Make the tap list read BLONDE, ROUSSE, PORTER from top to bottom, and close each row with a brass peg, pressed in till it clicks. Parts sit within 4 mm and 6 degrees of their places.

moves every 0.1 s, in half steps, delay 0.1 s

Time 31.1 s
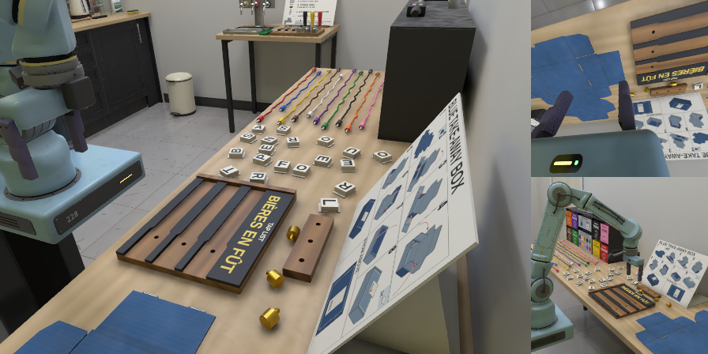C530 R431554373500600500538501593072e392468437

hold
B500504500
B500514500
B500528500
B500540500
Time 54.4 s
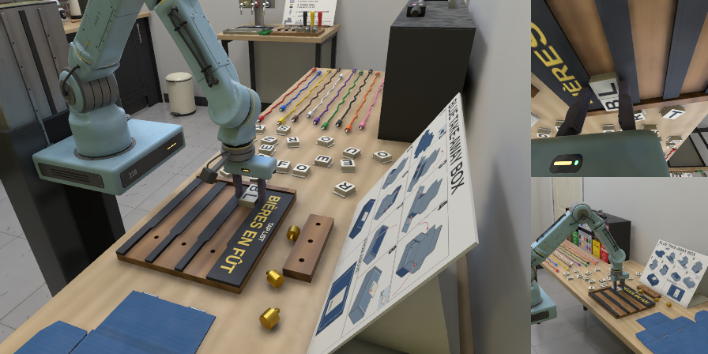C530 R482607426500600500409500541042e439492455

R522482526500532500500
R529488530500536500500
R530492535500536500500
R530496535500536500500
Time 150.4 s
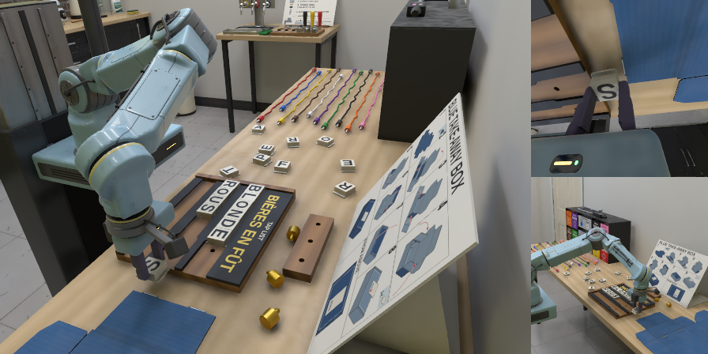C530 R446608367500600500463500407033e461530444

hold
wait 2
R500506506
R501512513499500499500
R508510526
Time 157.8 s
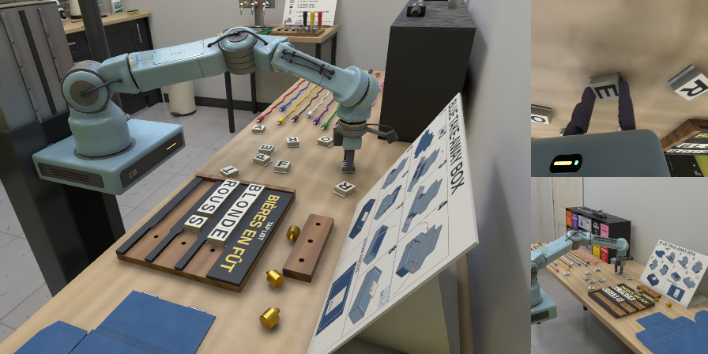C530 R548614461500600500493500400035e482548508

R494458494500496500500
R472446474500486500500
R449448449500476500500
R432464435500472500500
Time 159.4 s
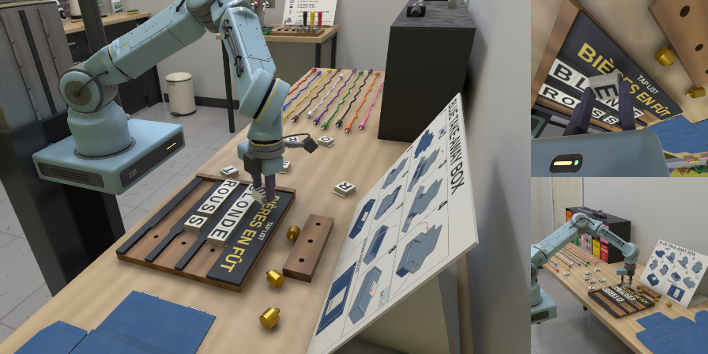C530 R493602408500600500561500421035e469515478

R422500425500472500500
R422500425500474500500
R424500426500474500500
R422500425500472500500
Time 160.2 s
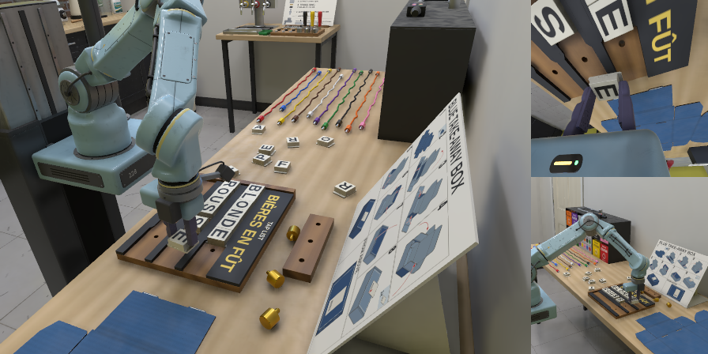C530 R458603376500600500588500453035e452513446

R463524464500484500500
R482520481500490500500
R494512494
hold
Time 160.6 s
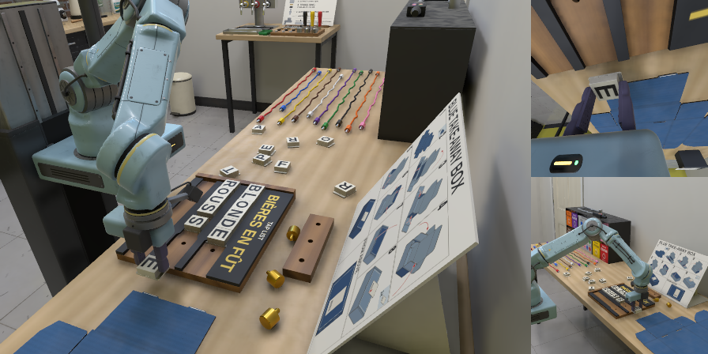C530 R451607369500600501593500463035e450515441

hold
hold
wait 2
R501506504499500501500
R503512514497502500500
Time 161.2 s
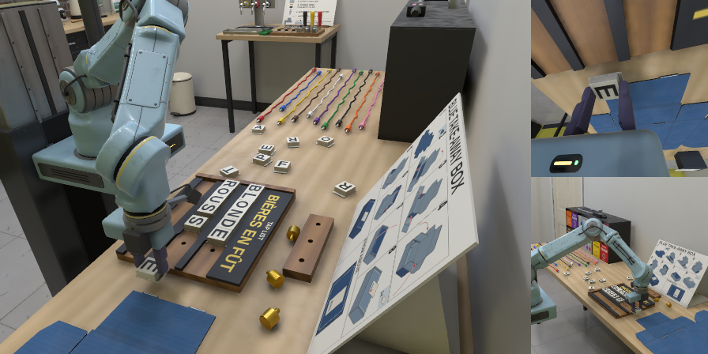C530 R451607369500600500593500463035e450515440

R509510527497502500500
R513506540
R523506558
R528508570
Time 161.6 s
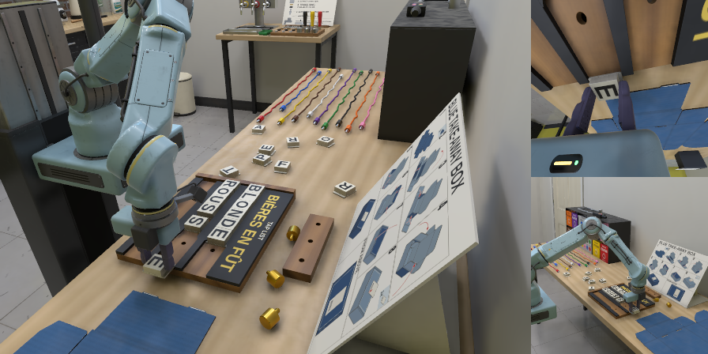C530 R454609376500600499592500462035e453513447

R530506571
R527506566
R524506560
R522506554
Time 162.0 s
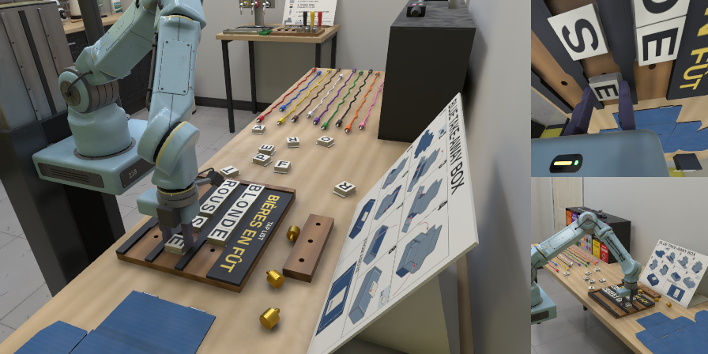C530 R460610391499600499593500462035e457508458

R516506537
R508504520e508500517
R504504507
R503502503500500500510
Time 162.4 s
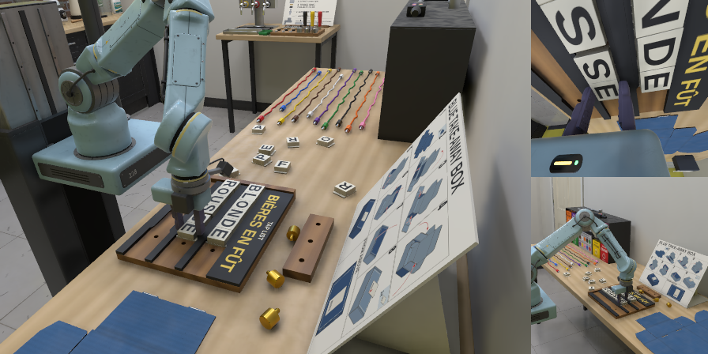C530 R463610397499600499593501462035e458507462

R500502500500500500507
hold
hold
hold
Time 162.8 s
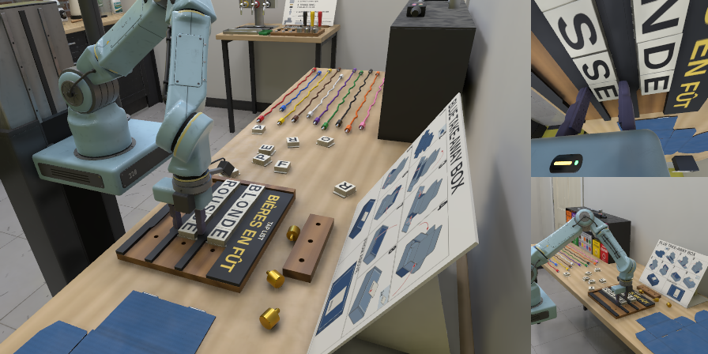C530 R463610398499600499593501462042e458507463

hold
R500500500500500500460
R500500500500500500460
R500500500500500500464
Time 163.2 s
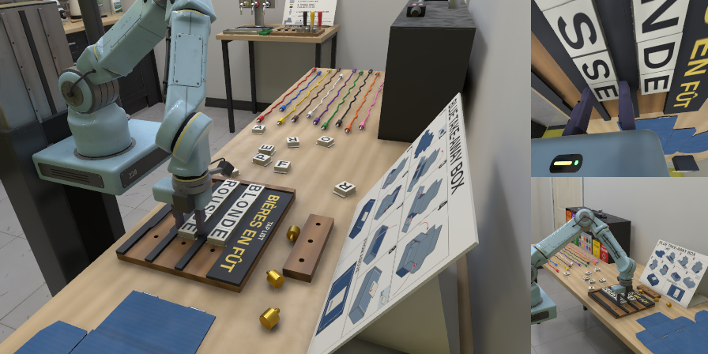C530 R463610398499600499593500462035e458507463

hold
hold
hold
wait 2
R495500486
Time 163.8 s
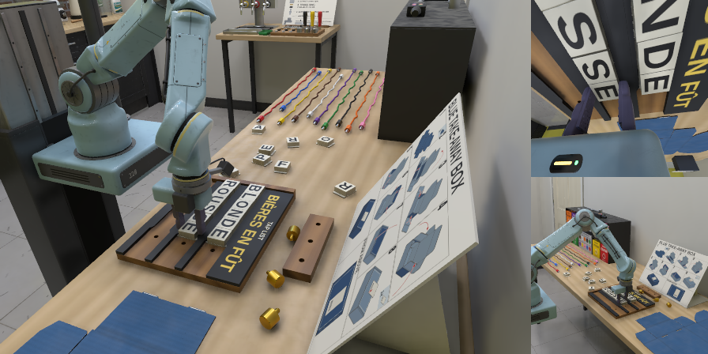C530 R463610398499600499593500462035e458507463

R488500470
R481500452
R477498439
R472496427
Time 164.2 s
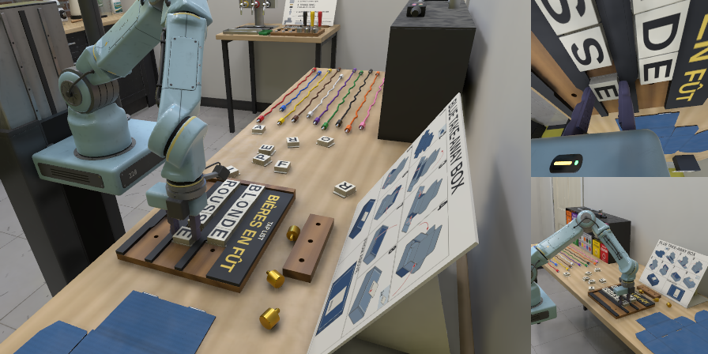C530 R460610390499600499593501462035e456510455

R469490422
R464484416
R454484420
R429492435
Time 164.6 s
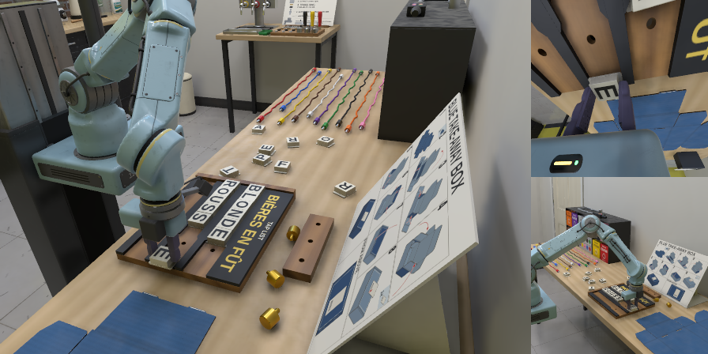C530 R453608375499600499593501462035e452513445

R410502459
R408514483e465494470
R425522500e476496478
R452526505
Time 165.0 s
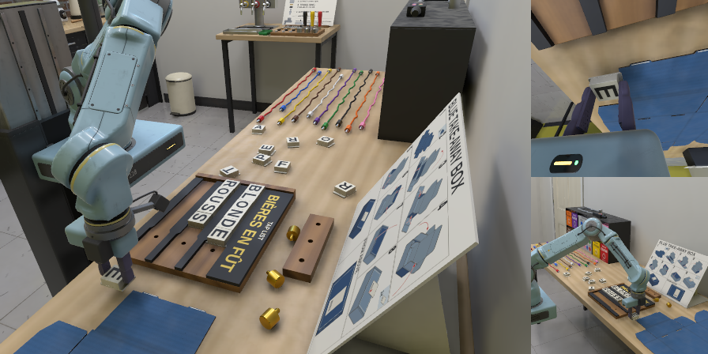C530 R434609365499600499593500462035e442513434

R476526504
R490520504
R497510503
hold
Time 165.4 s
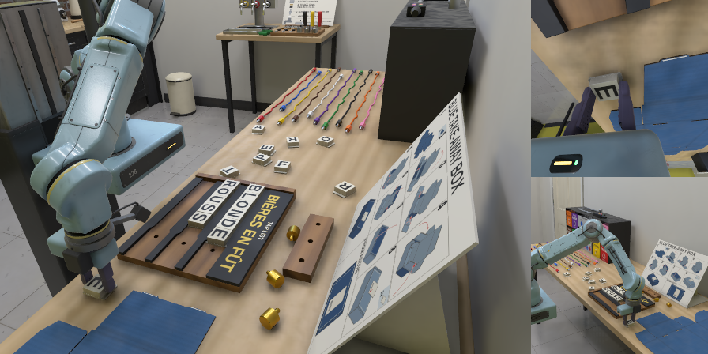C530 R429613366499600499593500462035e441514433

R503502500500500500510
R501500499500500500507
R500500500
hold
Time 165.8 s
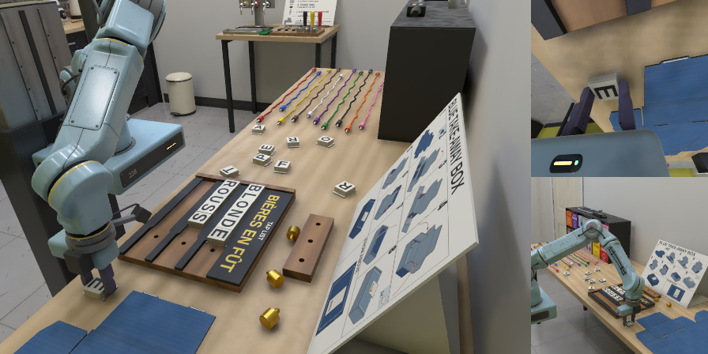C530 R429614366499600499593500462041e441514433

hold
hold
R503478500
R510458504
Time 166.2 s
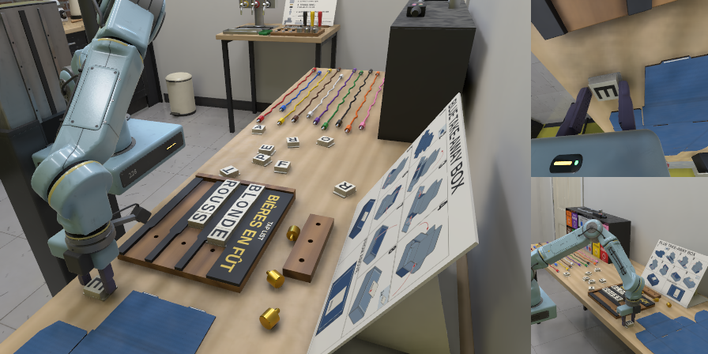C530 R429614366499600499593501462042e441514433

R533452529
R555462558
R569476575501500499500
R572488581
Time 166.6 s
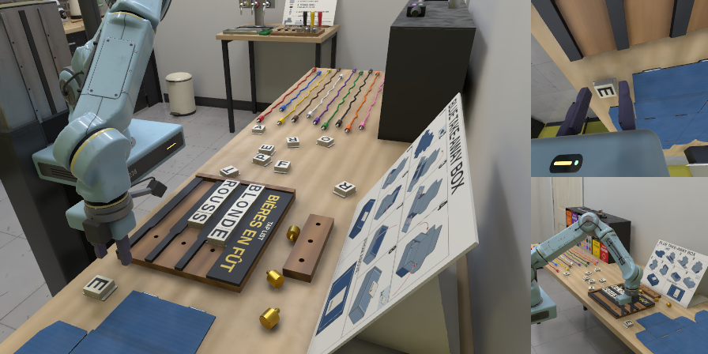C530 R440604377500600499593500462042e445506445

R575498581e540486573
R578500584
R575502581501498501500
R568502574
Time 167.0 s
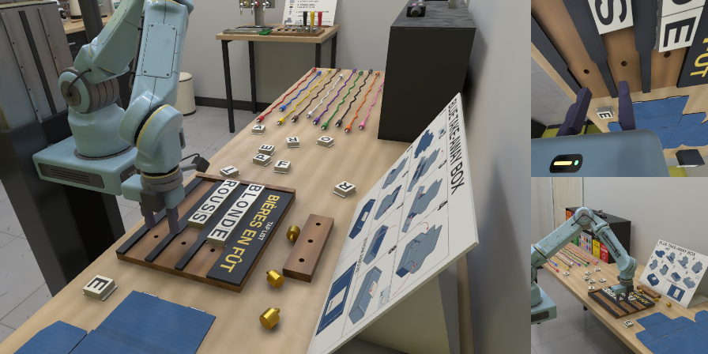C530 R454604392500600499593500462042e452503457

R557504562
R543504548501500499500
R525504526
R511502512
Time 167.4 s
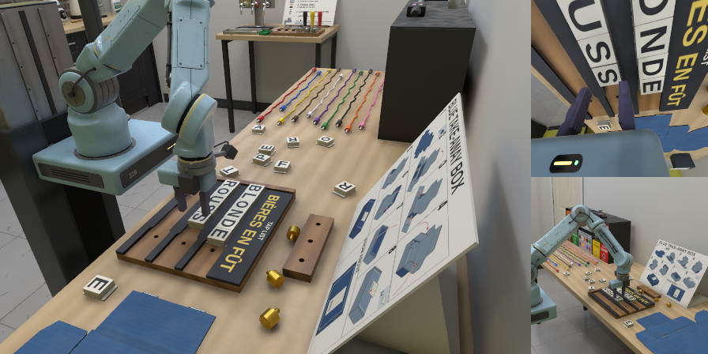C530 R466604405500600500593500463042e457502469

R503502503
hold
hold
R500500500
hold
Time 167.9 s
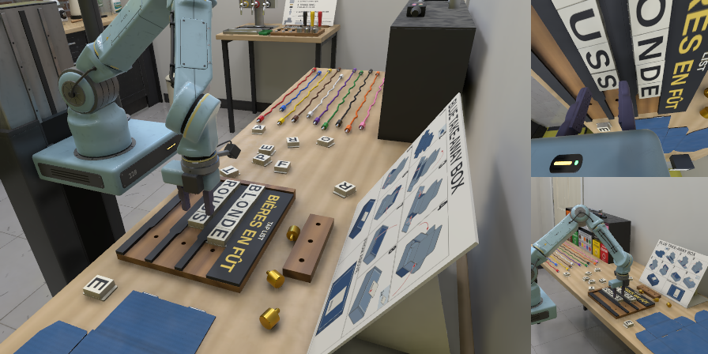C530 R466605405500600500593500463042e457502469

hold
R501512499
R501522499
R501524499
R501518501
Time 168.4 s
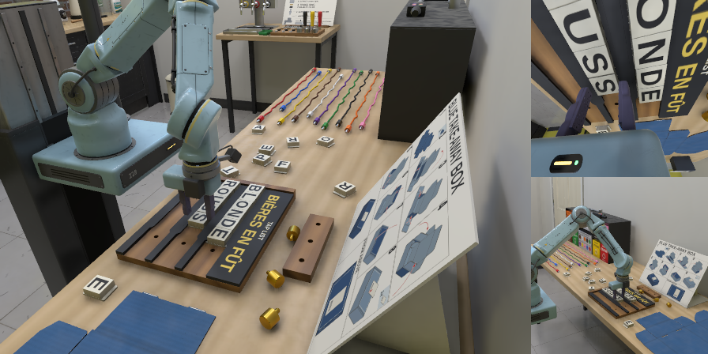C530 R467608405500600500593500463042e458504468

R499512501
hold
R497500500
R499498501500500500460
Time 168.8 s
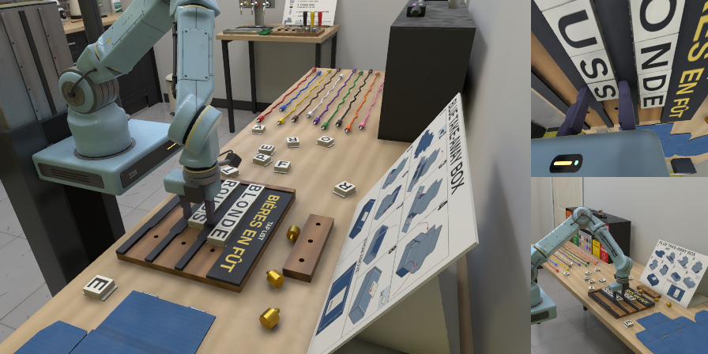C530 R467610405500600500593500463042e459505468

R500498500500500500460
R500500500500500500460
hold
hold
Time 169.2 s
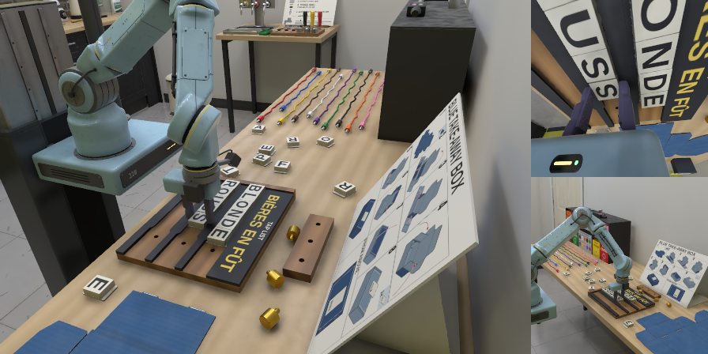C530 R466609405500600500593500463035e458505468

hold
hold
hold
R495500483
R487500463
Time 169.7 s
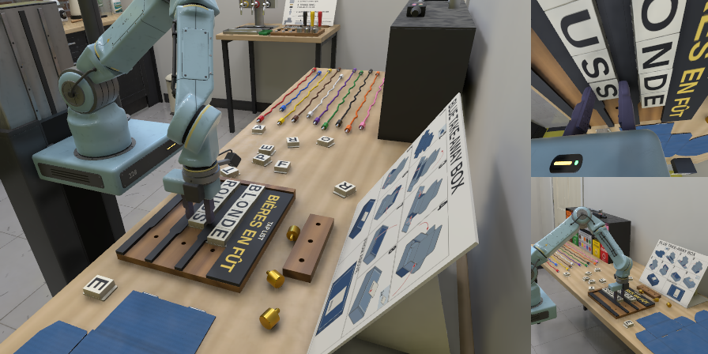C530 R466609405500600500593500463035e458505468

R479500440
R475500427
R475500427e491522450
R479500437
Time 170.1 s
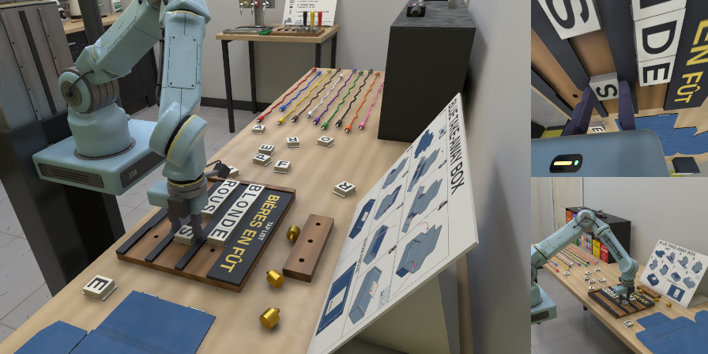C530 R460610390500600501593501463035e456509456

R483494450
R487486460
R493478476499504499500
R499476490499510499500
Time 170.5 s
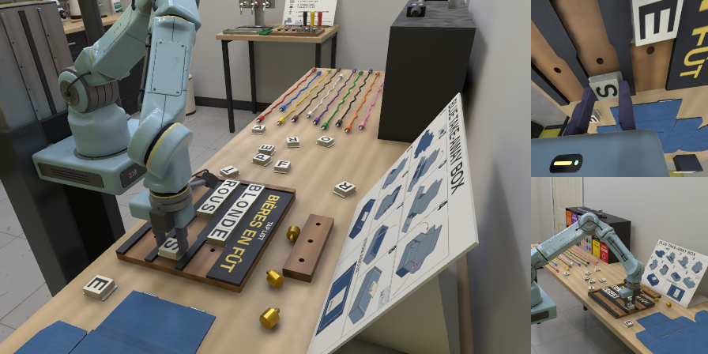C530 R457608382500600500593500463035e454511451

R499484499500520500500
R496496499500532500500
R494502494500536500500
R493500496500536500500
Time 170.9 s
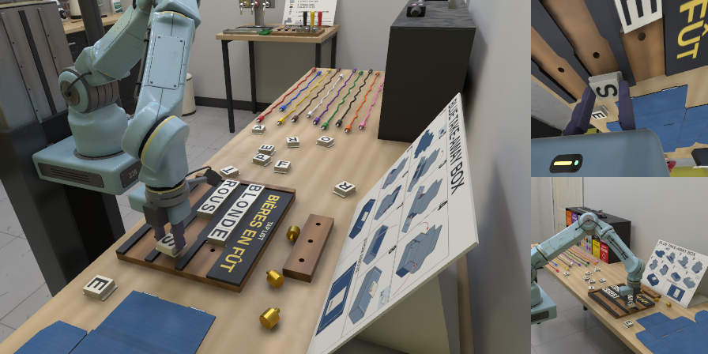C530 R456605381500600500582500443035e455511452

R494500497500538500500
R494502497500538500500
R496502496500538500500
R494500494500538500500
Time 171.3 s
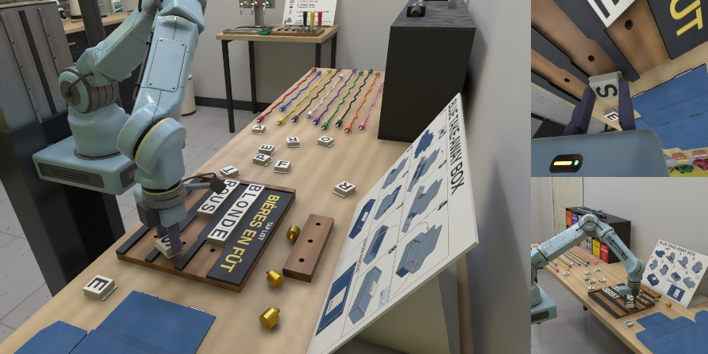C530 R455605381500600500566500425035e457513452

R494500497500538500500
R494502497500536500500
R496502496500536500500e514520503
R494500494500538500500
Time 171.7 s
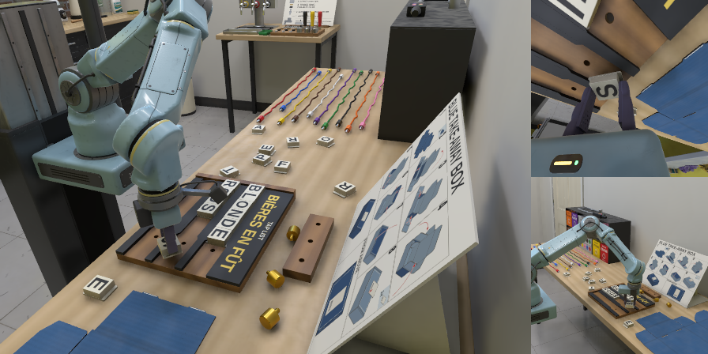C530 R454605379500600500538500408035e460517453

R494502497500538500500
R493500496500536500500
R494500494500536500500
R496502496501538499500
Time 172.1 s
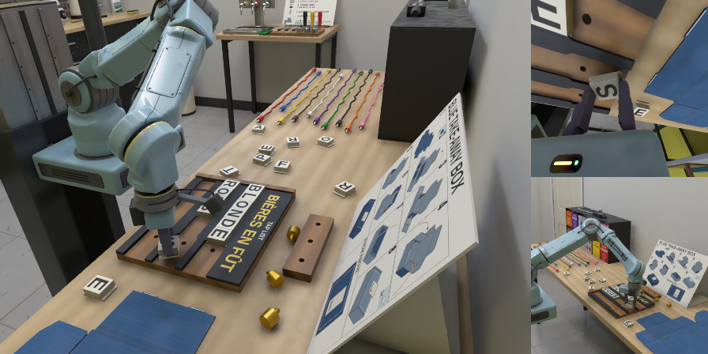C530 R453605379500600500514500401035e461519453

R494502497500538500500
R494502497500538500500
R494500497500536500500
R494500494500536500500
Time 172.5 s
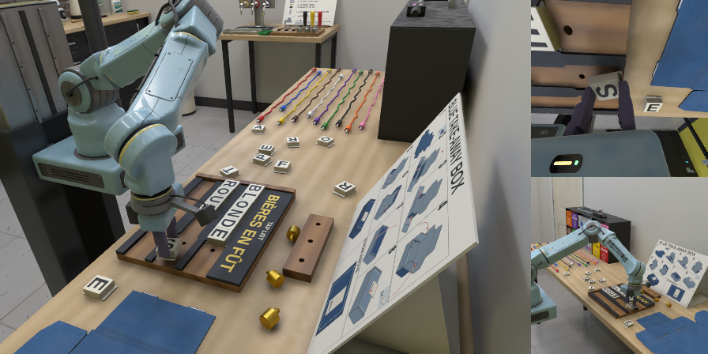C530 R451606378500600500482500402035e464523453

R494500494500538500500
R496502496501538499500e511522500
R494500497500536500500
R494502497500536500500
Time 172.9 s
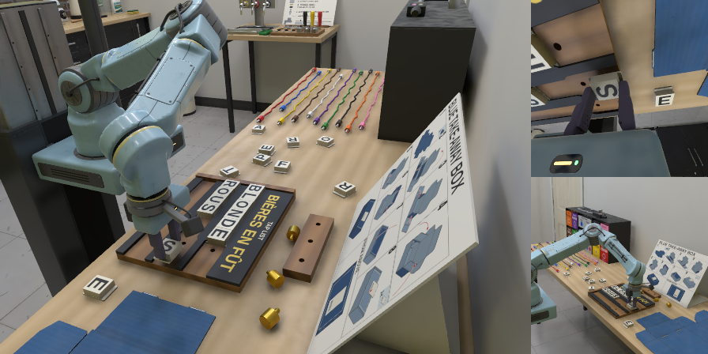C530 R450606377500600500457500410035e465527453

R494502494500538500500
R494502494500538500500
R494500497500536500500
R494500497500536500500
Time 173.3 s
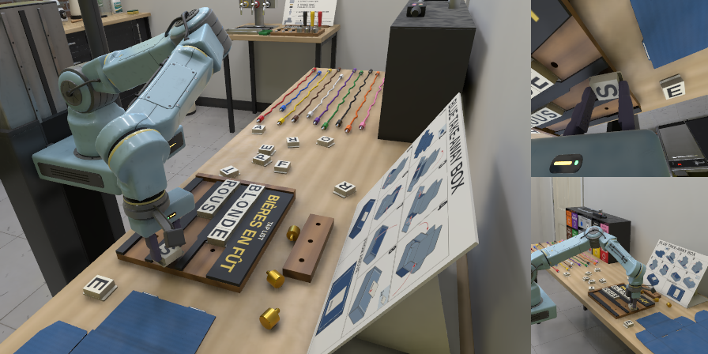C530 R449606376500600500434500425035e467531453

R494502494500538500500
R494502494500538500500
R494500497500538500500
R494500497500538500500
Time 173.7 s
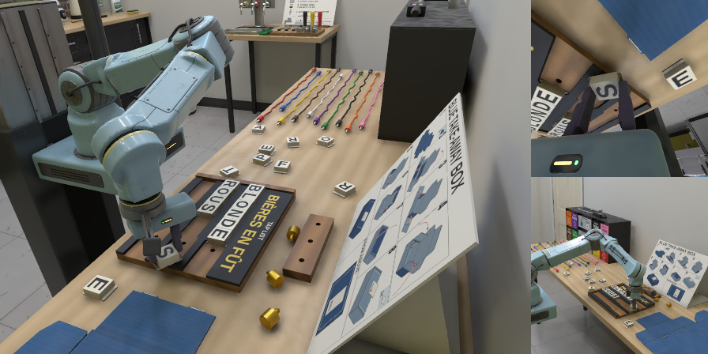C530 R448606375500600500415500447035e468534453

R496500496500536500500
R494500494500536500500
R493502496500538500500e506524497
R493502496500538500500e506526497
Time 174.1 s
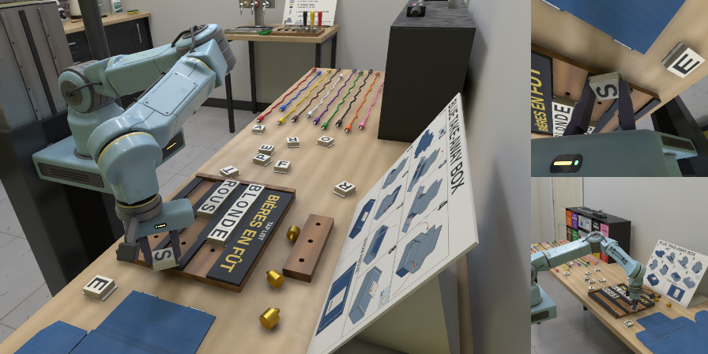C530 R446606374500600500404500473035e469538452

R494502497500536500500
R494500497500536500500
R496500496500538500500
R496502496500538500500
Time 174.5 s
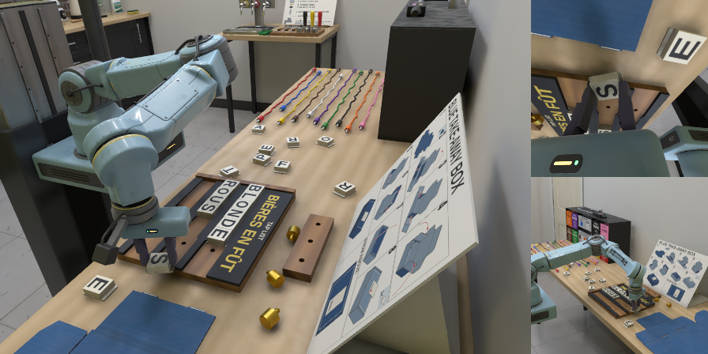C530 R445607373500600500400500505035e470544451

R493502496500536500500
R493500496500534500500
R494500497500530500500
R497502497500522500500
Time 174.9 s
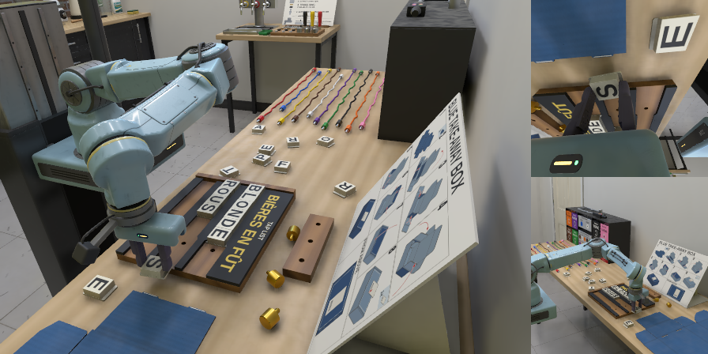C530 R444607372500600500404500529035e470546451

R499500499500512500500
R500500500500506500500
hold
hold
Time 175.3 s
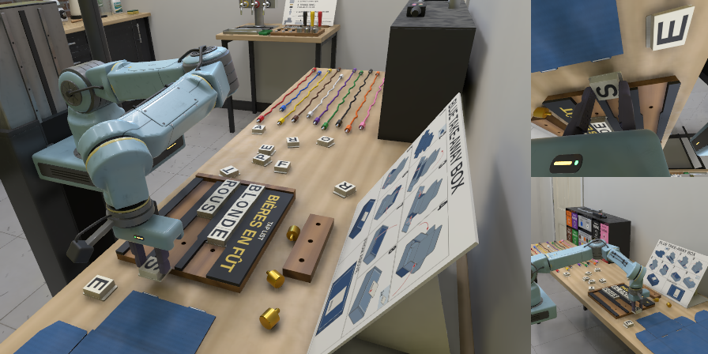C530 R444607372500600500407500537035e470548450

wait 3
R497502500500502500500
R493504501
R496506504
R503508511
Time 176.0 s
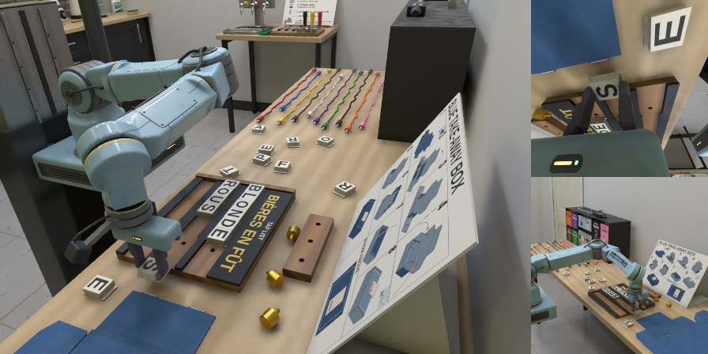C530 R443608373500600500407500538035e470548450

R509508524
R515506536
R518508541
R515510538
